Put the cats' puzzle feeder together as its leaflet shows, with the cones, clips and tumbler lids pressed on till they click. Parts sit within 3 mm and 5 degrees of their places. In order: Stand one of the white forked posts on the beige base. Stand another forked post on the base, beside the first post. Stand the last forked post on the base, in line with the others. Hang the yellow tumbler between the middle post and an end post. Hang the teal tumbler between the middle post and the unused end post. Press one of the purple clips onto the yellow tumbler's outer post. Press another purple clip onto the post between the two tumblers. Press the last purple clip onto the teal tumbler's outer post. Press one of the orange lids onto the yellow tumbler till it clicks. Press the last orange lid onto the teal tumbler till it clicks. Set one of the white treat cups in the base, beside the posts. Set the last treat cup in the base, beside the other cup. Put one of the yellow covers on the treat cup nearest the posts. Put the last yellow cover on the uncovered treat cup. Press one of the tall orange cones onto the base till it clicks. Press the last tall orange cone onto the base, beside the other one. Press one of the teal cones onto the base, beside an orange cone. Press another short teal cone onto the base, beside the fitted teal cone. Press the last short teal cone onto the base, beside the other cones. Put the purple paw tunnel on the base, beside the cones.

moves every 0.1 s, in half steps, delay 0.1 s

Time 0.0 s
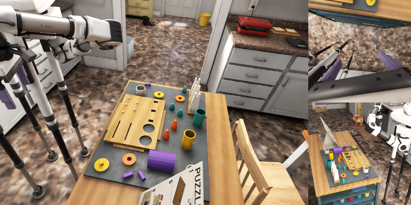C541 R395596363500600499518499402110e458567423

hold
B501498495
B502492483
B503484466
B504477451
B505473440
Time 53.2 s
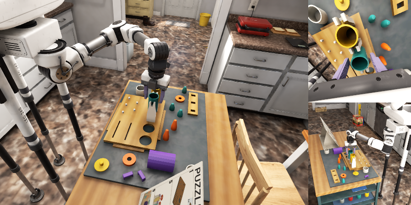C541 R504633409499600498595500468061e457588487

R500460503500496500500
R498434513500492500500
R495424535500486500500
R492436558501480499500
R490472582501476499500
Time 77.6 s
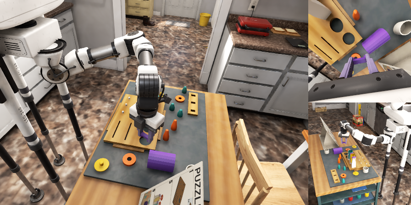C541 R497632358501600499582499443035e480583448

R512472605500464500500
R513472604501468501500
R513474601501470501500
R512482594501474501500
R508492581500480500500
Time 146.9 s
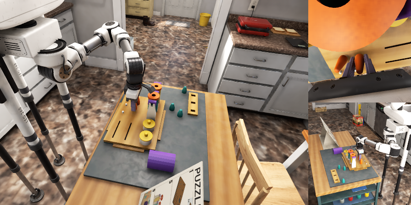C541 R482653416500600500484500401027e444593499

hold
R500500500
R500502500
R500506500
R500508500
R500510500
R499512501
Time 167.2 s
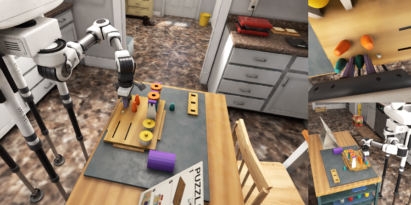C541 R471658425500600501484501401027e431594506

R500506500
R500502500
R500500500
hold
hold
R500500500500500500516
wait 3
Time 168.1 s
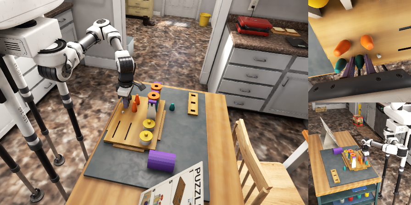C541 R471658425500600501484501401026e431594506

hold
hold
R500486500500496500500
R501460501500488500500
R503436503500476500500
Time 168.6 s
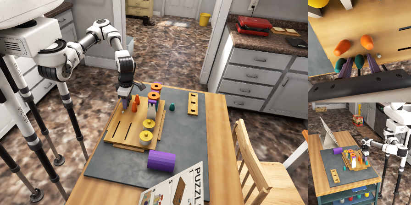C541 R471657425500600501485501401042e431593506

R507420504500460500500
R514416506500448500500
R521420510500442500500
R528426515500440500500
R538436519500438500500
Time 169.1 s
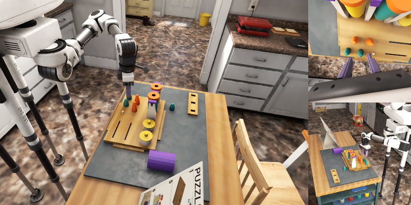C541 R474637427500600501523501403042e427581504

R546450522500438500500e500472489
R553464527500438500500e513496493
R559476527500440500500
R560482525500440500500
R560484520500440497500e526502489
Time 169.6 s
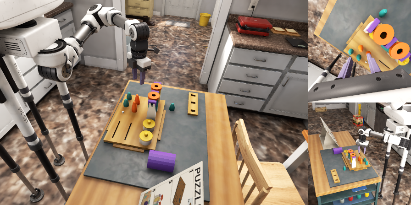C541 R487624433500600500572500431042e428575501

R562486515500440497500e536508488
R563488508500440500500e536492480
R564486503501438499500e535478472
R562484496501438499500e544498474
R562484490501440499500e549504473
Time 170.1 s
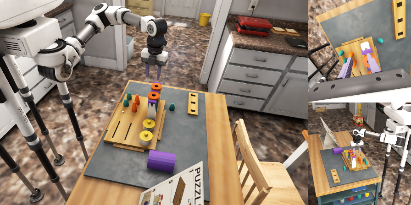C541 R502620436500600500597500475042e436572496

R565490484500440500500e546492464
R564494480499440499500e543486461
R561506477500440497500e550512469
R556528480501440499500e550528474
R548550484500438500500
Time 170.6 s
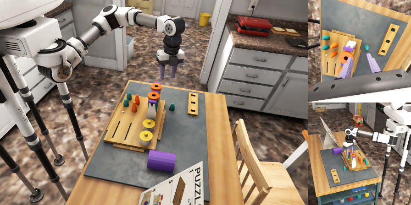C541 R520618432500600500593500536042e450573488

R536566488500438497500
R524572491500442497500
R513574493500448500500
R509570497500456500500
R504560499499464499500
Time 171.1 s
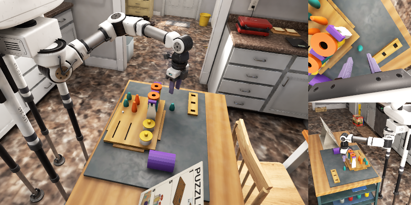C541 R529635429500600500561500579042e457579484

R501554499499474499500
R501552499500484500500
R499542499500490500500
R499522499
hold
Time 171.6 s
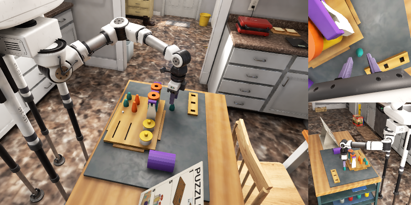C541 R530649428501600499542500591042e458584485

hold
hold
R500514500
R500530500
R500542500
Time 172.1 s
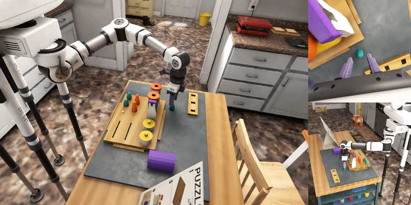C541 R529652428501600499541500591042e458585485

R500542500501500499500
R500540500
R500532500
R499520501
hold
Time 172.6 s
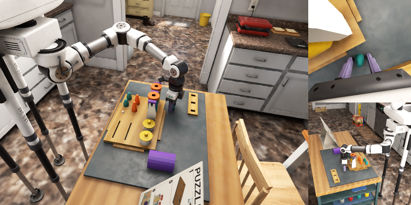C541 R530662428501600500541500591042e460590485

R500500500
hold
R501500499500500500460
R500500500500500500460
R500500500500500500460
hold
R500500500500500500467
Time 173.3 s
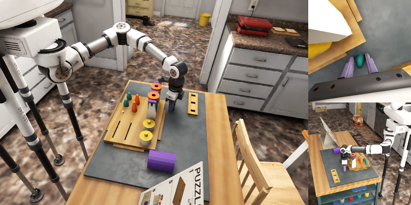C541 R530662428501600500541500591027e460590486

hold
R500496500
R500474500
R500446500
R499420501
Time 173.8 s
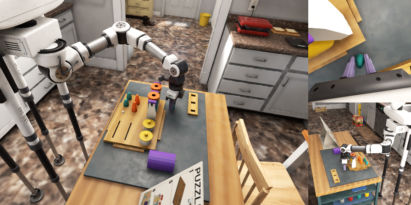C541 R530658428501600500541500591026e459589485

R500404503
R501396501
R499394499501502501500
R487402495501516501500e493476496
R470416492500532500500e490494507
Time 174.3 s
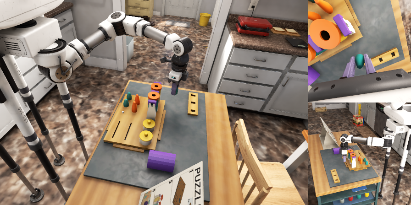C541 R529635428502600500542499591026e456577484

R445440486500546500500e480500519
R420462480501556501500
R410482475500562503500
R410496475499564501500
R414506477499564501500
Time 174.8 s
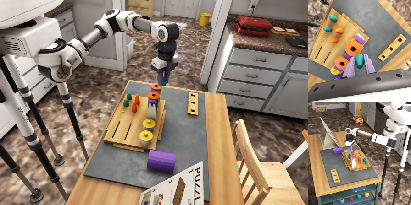C541 R513620424502600500576499565026e450576489

R416508478500562503500e474506522
R414508477500562503500e476502518
R413510476500564503500
R411512477499564501500
R413516476499562501500
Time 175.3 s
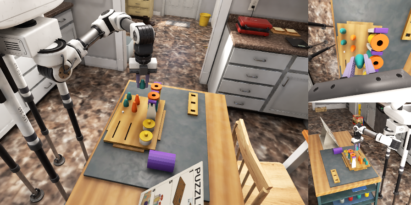C541 R488622417501600500600499506026e444579495

R418522478500554500500
R428530480501546501500
R447538485500536503500
R465548489499528501500
R482568493499516501500
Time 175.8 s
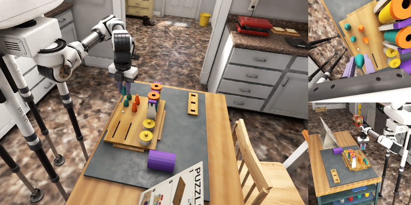C541 R470630413501600500593499464026e443586498

R492584497
R499582499500502500500
R500570500
R500554500
R500542500
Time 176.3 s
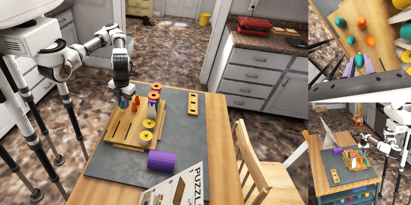C541 R468650412500600500591500459026e444596499

R500524500
hold
hold
hold
R500502500
R500504500
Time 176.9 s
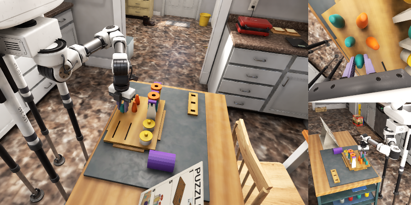C541 R468654412501600500591499459026e444599500

R500506500
R500510500
R500512500
R500510500
R500510500
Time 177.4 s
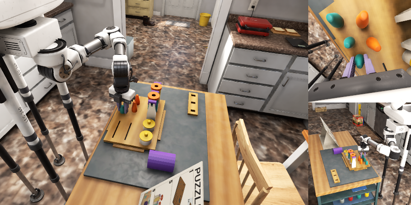C541 R468656412501600499591499459026e444600500

R500512500
R500512500
R500514500
R500516500
R500516500
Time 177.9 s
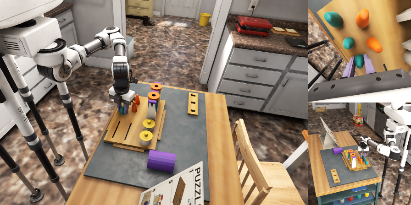C541 R468657412501600499591499459026e444601500

R500512500
R500508500
R500504500
R500502500
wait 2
R500502500500500500540
R500502500500500500540
R500502500500500500540
R500502500500500500540
R500502500500500500540
R500502500500500500540
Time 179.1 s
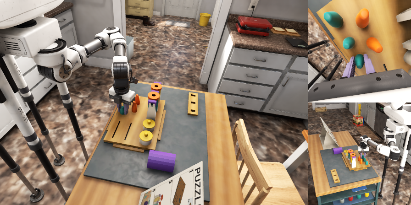C541 R468658412501600499591499459026e444601500

R500502500500500500540
R500502500500500500538
hold
hold
hold
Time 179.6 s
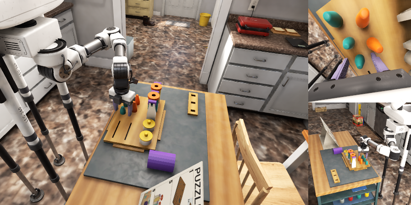C541 R468658412501600499591499459066e444601500

hold
R501484499500504500500
R504452496500510500500
R512430483500518500500
R526424464500528500500
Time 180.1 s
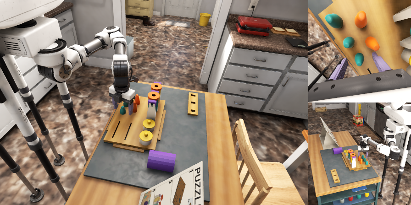C541 R469653412501600499590499456073e445599499

R541432444501536501500
R552452428501542501500
R558472416500546500500
R561486414500548500500
R561492414500550500500
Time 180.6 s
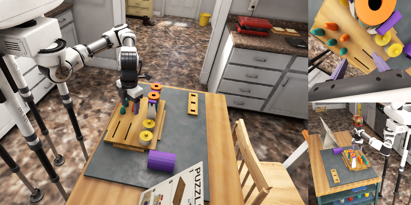C541 R480638396500600500570500428073e461591484

R561496414499552499500
R561496414499552499500
R563496412500550500500
R563498412499548499500
R563500412499546499500
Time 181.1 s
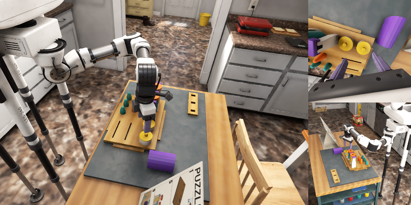C541 R496636372500600500530500404073e477592460

R561506416499544499500
R558514419499538499500
R550530433500532497500
R534546454500524497500
R520546475499516499500
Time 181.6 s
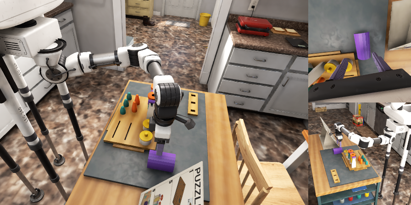C541 R511639351500600500492500400073e485594437

R510526490
hold
hold
R501516501
R501534501
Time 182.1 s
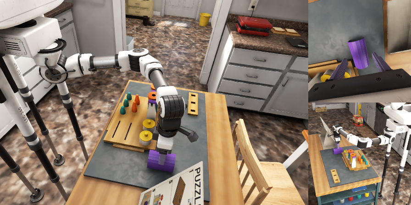C541 R514645347500600499485499401073e486598434

R501548501
R501554501
R500550500
R500538500
R499520501
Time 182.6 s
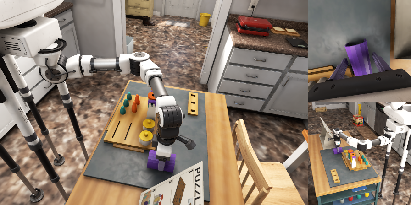C541 R514656348500600499485499401073e486603434

hold
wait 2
R501500499500500500460
R500500500500500500460
R500500500500500500460
hold
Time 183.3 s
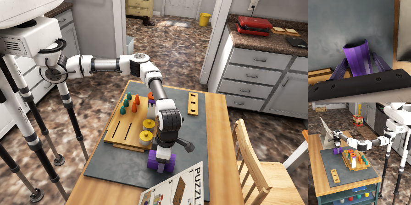C541 R514659348500600499485499401072e486605435

R500500500500500500460
R500500500500500500490
R500486500500496500490
R499460501500490500490
R491436508500478500500
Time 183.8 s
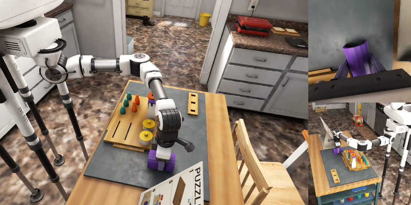C541 R514658348500600499486499401057e486604435

R481418518500462500500
R465420530500450500500
R448436544501442501500e488470545
R438458554501438501500
R434480558501436501500
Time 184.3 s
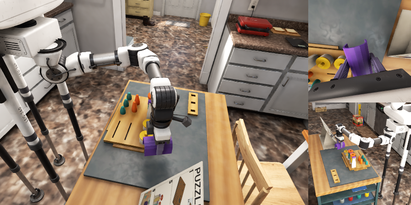C541 R507640354501600499523499403057e484594442

R431494558499436501500
R431504558499436501500
R431508561500436503500
R428510561501436501500
R429518559501440501500
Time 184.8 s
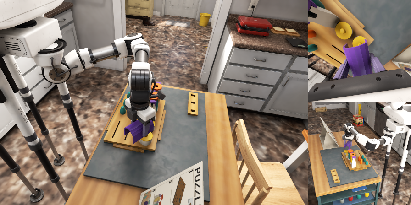C541 R489638370501600499574499432057e477591460

R432528557500444503500
R442538550500450503500
R457546536500460500500
R474550522500472500500
R487546510499482501500
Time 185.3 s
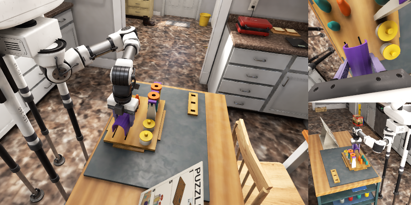C541 R474645383500600499596499472057e469590474

R494534503499490501500
R499514501500496500500
hold
hold
R500502500
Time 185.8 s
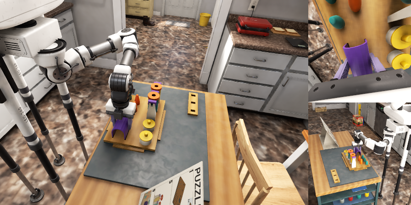C541 R471653385500600499599500484057e468593476

R500508500
R500512500
R500512500
R500510500
R500510500
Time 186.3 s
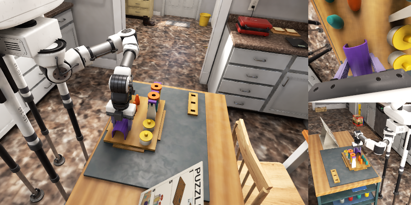C541 R471655385500600499599500483057e468594476

R500512500
R500512500
R500508500
hold
hold
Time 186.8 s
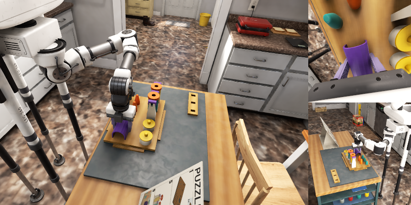C541 R471657385500600499599499483057e469594476

R500500500
hold
hold
hold
R500500500500500500516
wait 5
R500490500
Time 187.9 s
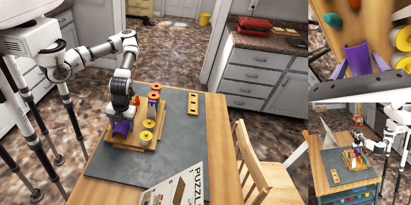C541 R471657385500600499599499483073e469594476

R500462500
R501434504500504500500
R504420513500514500500
R506416527500528500500
R512418544500538500500
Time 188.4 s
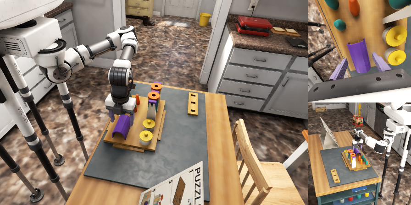C541 R471645386501600499598499479073e466589477

R516424560500546500500
R517432570503552500500e449484548
R518436574503554500500e440468547
R520440575501552501500e435466545
R520444573500548500500e441480540
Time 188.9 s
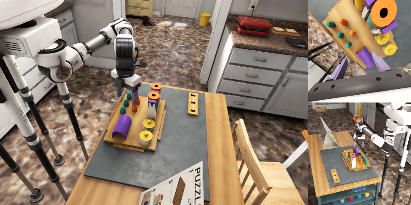C541 R475627400501600499583499444073e454584489

R516450565500542500500e444478531
R513460557501534501500e454478522
R512474550501526501500e459482520
R510490540501518499500e463484516
R505498523
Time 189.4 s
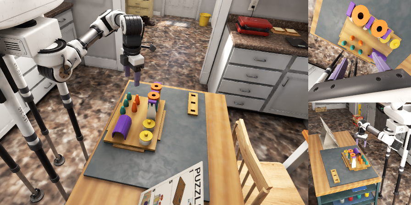C541 R479613418500600499554499416073e440579497

R501500507500502500500
hold
hold
hold
hold
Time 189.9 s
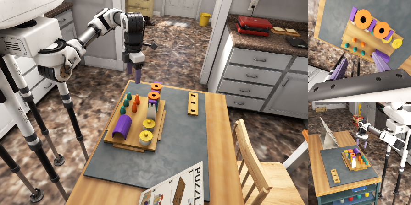C541 R480613421500600499551499414073e437578498

hold
hold
hold
hold
hold
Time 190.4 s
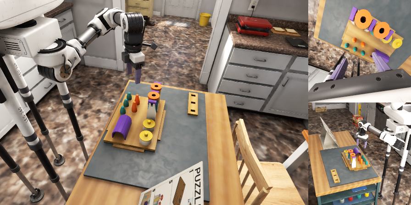C541 R480613421500600499551499414073e438578498

hold
hold
hold
hold
hold
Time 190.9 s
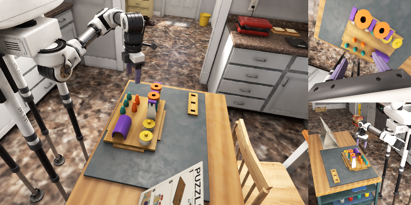C541 R480613421500600499551499414073e438578498

done
